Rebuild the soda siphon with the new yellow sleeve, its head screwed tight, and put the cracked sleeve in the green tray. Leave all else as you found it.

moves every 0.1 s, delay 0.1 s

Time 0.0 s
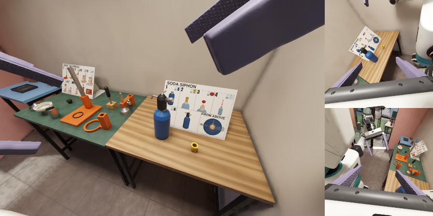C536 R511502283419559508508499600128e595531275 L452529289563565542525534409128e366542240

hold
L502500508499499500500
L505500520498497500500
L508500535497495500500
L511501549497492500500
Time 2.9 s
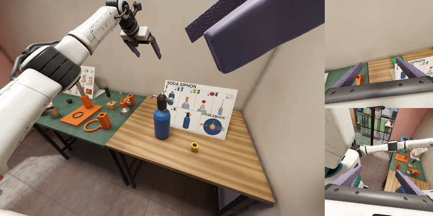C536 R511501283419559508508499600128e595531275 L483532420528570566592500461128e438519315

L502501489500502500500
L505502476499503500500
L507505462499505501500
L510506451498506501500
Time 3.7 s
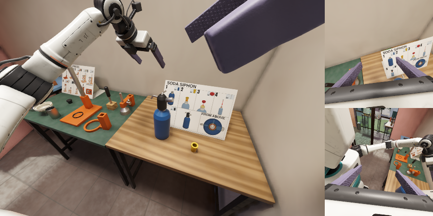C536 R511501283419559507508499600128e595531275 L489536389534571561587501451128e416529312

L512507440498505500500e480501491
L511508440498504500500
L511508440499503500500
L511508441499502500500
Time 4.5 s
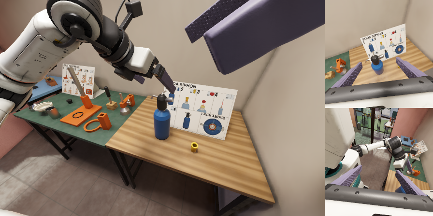C536 R511502283419559508508499600128e595531275 L498542341539571559583500445128e405530307

L503501486
hold
hold
L500500500
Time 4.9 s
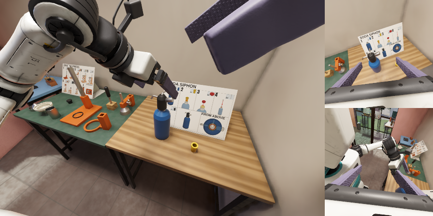C536 R511502283419559508508499600128e595531275 L499543336539571559583500444128e407529307

hold
B500500505
B500500514
B500500524
L499500500 B500500533
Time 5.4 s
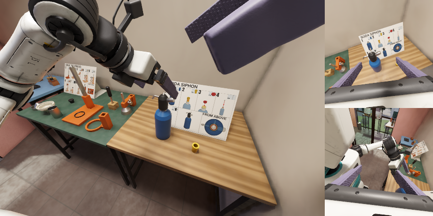C536 R511502283419559508508499600128e595531275 L499543335539571558583500444128e406529307

R499500500 L499500500 B500500542
L499500500 B500500550
B500500557
L499500500 B500500564
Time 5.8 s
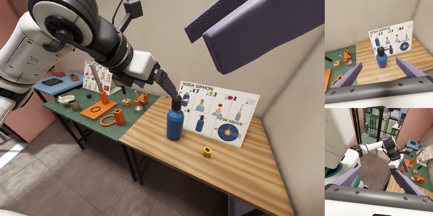C536 R511502283419559508508499600128e595531275 L499543335539571558583500444128e406529307

B500500570
B500500574
R499500500 B500500576
B500500578
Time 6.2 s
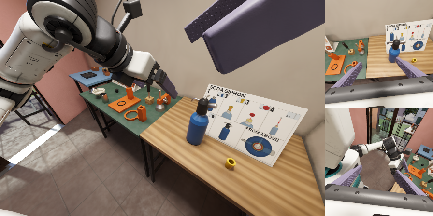C536 R511502283419559507508499600128e595531275 L498543335539571558583500444128e406529307

B500500579
B500500579
B500500577
B500500574
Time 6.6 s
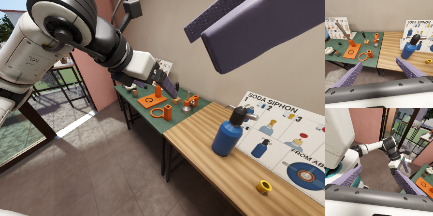C536 R511502283419559507508499600128e595531275 L498543335539571558583500444128e406529307

B500500569
B500500564
B500500558
R501500500 B500500550
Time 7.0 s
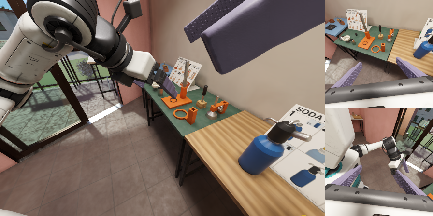C536 R511502283419559507508499600128e595531275 L499543335539571558583500444128e406529307

B500500542
B500500534
L501500500 B500500525
B500500514
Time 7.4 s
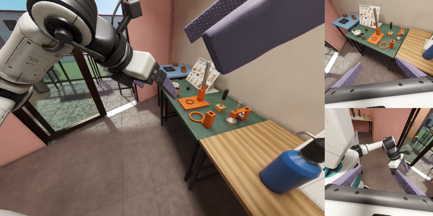C536 R511502283419559507508499600128e595531275 L499543335539571558583500444128e406529307

R501500500 L502500500 B501500505
B507500501
R501500500 B518500500
B530500500
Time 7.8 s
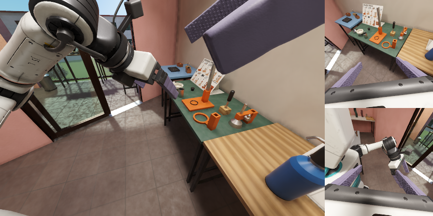C536 R511502283419559508508498600128e595531275 L499543336539571559583500444128e407529308

B540500500
B549500500
B556500501
L500501501 B561500501
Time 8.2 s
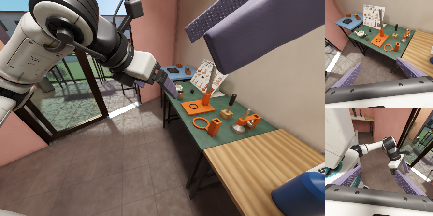C536 R511502283419559508508498600128e596531275 L499543336539571559583500444128e407529307

B564500501
B564500500
B561500500
B557500501
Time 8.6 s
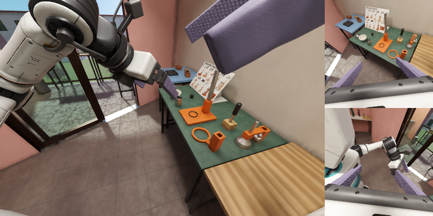C536 R511502283419559508508499600128e595531274 L499543335539571558583500444128e406529307

B551500501
B543500500
B533500500
B522500500
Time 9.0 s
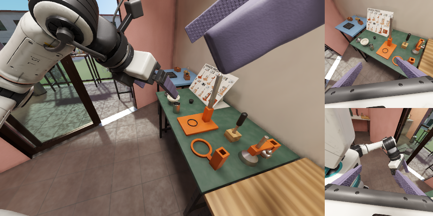C537 R511502283419559507508499600128e595531274 L499543335539571558583500444128e406529307

B510500500
B502500498
B499500493
B500500485
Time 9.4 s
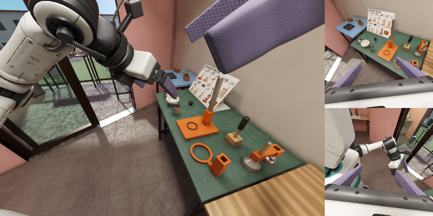C536 R511502283419559507508499600128e595531274 L499543335539571558583500444128e407529307

B500500478
B500500471
B501500464
L501500500 B501500458
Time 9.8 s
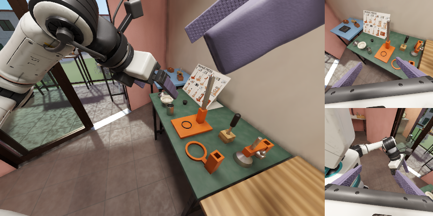C536 R511502283419559508508499600128e595531274 L499543335539571558583500444128e407529307

B500500452
R501500500 B500500447
B500500442
B500500437
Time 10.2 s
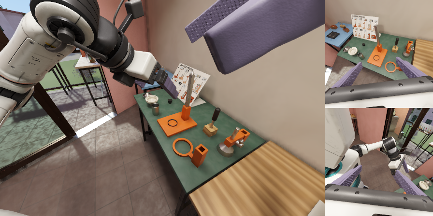C536 R511502283419559508508498600128e597531272 L499543336539571558583500444128e409529309

L501500500 B500500432
B500500428
B500500425
B500500422
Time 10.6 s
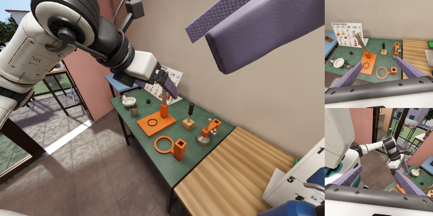C536 R511502283419559508508499600128e596531274 L499543336539571558583500444128e407529307

B500500420
L500500499500501500500 B500500419
B500500418
L500500500 B500500417
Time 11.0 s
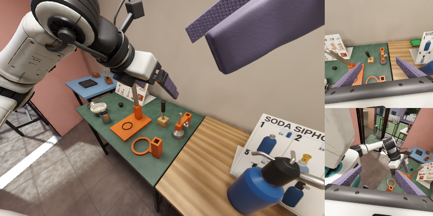C536 R511502283419559508508499600128e595531274 L499543335539571558583500444128e407529307

B500500418
B500500419
B500500420
B500500422
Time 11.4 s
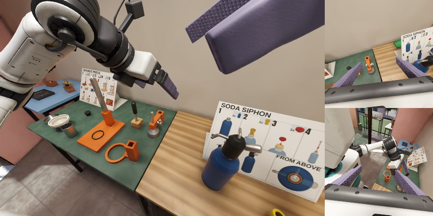C536 R511502283419559508508499600128e596531274 L499543335539571558583500444128e407529307

B500500424
B500500428
B500500432
B500500436
